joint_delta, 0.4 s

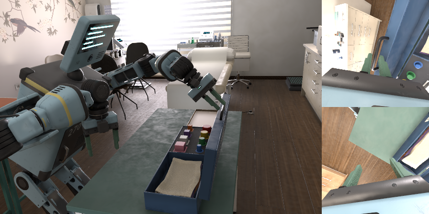R joints 140 62 -88 127 -69 100 -68, 381 -268 229, 0 0 -100, 71 70 0, 81. L joints 141 5 -103 58 -103 66 -32, 744 30 303, 71 0 -71, -71 0 -71, 20. Torso joints 375. Base. Camera 850 -1016 654, -30 90 -32, 95 30 -7

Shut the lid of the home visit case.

L480483498457498483478500
